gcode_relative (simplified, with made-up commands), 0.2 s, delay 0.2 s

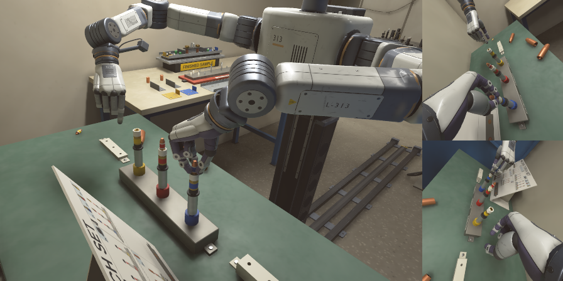R 581 -200 171, 0 -1 -100, 34 94 -1, 12, tips 15 28 124, 15 66 126, 7 43 74, -10 41 66, -22 39 59. L 574 127 183, 0 1 -100, -23 97 1, 2, tips 16 -38 124, 24 -54 125, 5 -55 125, -10 -42 56, -22 -42 51. Base. Camera 879 489 502, -60 -64 -48, -75 66 7

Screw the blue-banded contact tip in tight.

T2 G91 G1 X0.2 Y-0.4 Z0.1 A0.0 B0.0 C-21.5 S0.0
